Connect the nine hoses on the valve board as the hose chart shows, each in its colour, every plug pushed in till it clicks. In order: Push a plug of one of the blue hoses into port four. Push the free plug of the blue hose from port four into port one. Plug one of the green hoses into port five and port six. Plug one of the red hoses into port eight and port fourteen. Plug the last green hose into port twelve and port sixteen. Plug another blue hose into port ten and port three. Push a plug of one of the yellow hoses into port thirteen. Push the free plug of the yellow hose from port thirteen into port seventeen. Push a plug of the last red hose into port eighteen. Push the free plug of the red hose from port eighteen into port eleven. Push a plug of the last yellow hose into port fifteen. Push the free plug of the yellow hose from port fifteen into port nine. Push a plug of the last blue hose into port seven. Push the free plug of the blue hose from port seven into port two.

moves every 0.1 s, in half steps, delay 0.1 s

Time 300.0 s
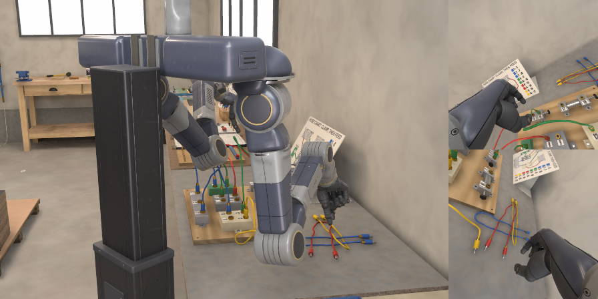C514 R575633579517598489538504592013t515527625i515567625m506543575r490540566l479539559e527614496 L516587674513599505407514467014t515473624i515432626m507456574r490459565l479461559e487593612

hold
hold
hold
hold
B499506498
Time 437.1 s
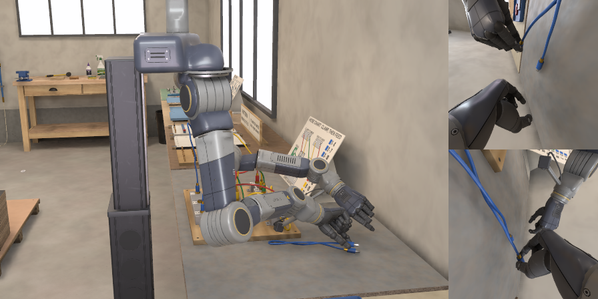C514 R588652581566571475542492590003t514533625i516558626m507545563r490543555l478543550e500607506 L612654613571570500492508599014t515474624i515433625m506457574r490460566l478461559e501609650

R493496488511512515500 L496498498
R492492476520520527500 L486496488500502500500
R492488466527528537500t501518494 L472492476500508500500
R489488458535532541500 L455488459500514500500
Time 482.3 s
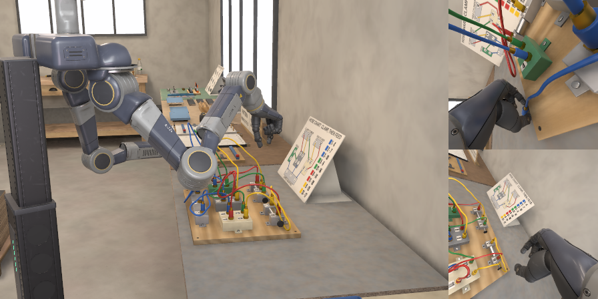C514 R531588625504600508571492570014t515526624i515567625m506543574r490540566l478539559e481587549 L471663738489591540404500473011t515471624i516435625m506456570r490460563l478461558e387613669

Lt500496500l501500501
Li500505500
Lt500497500i500505500
L497498500t500497500i500505500
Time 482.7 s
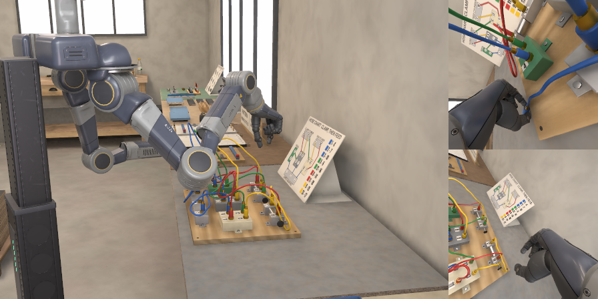C514 R531588625504600508571492570014t515526624i515567625m506543574r490540566l478539559e481587549 L471662738489591540404500473006t515469624i516438625m507457574r490460566l479461559e387613669

Lt500501500i500501500
Lt501496499i501505498m500500499r500500499l500500499
Lt501491497i501509496m500500497r500500497l500500497
Lt501487496i502512496
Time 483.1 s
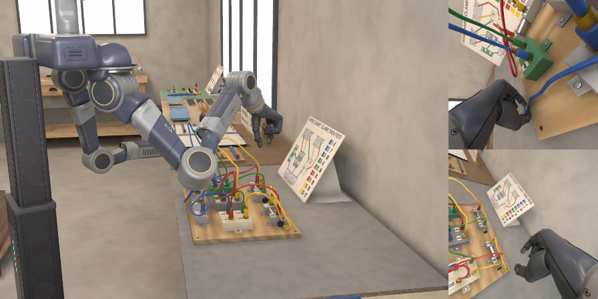C514 R531588625504600508571492570014t515526624i515567625m506543574r490540566l478539559e481587549 L471662738489591540404500473005t515468624i516441626m506457575r490460566l479461560e387613669

Lm500500497r500500497
Lm500500497r500500497l501500498
Lm500500497l501499498
Lm500500497r500500497l501499498
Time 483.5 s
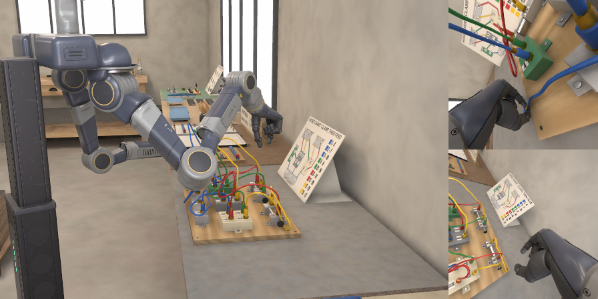C514 R531588626504600508571492570014t515526624i515567625m506543574r490540566l478539559e481587549 L471662738489591540404500473003t515467624i516442625m507457570r491460562l479461556e387613669

Lt502488497m500500497r500500497l500500498
hold
Lt502485495i502514494m500500497r499499498l500500498
L499494498t503474489i504524488m500500497
L499488498t504468485i506530484
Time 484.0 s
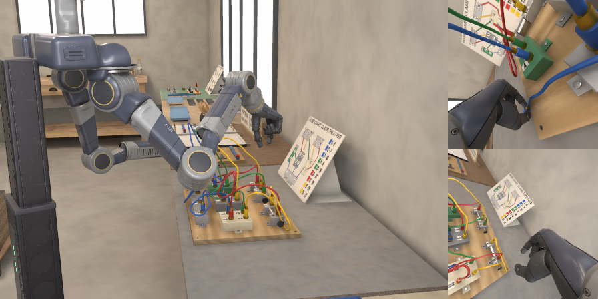C514 R531588626504600508571492570014t515526624i515567625m506543574r490540566l478539559e481587549 L471662738489591540404500473002t515467624i516443625m507456566r490460558l479460553e387613669

L496474498499500498500i506530484m500499498r500499499l500499499
L492460496498500497500t505468485i505531483m500499498r500499498
L482450486494496495500l500499499
L471442477488492491500r500499499l500499499
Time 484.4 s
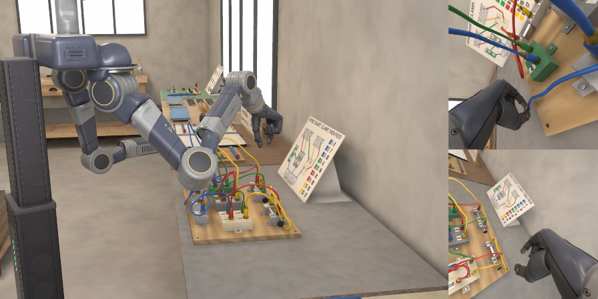C514 R531588626504600508571492570014t515526624i515567625m506543574r490540566l478539559e481587549 L471657738490591539404501474001t514465624i516443625m507456564r490459557l478459552e386613669

L461440467483488487500
L455442459479484485500
L453448450477482482500
L457456442475482479500
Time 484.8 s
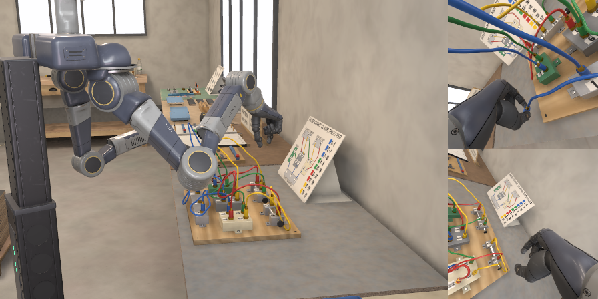C514 R531588625504600508571492570014t515526624i515567625m506543574r490540566l478539559e481587549 L462643729497597526407507463001t514465624i516443625m507455563r490458556l478458551e380614665

L463466433471480477500
L468472426469478475500
L472476424469476475500
L477480425468478476500
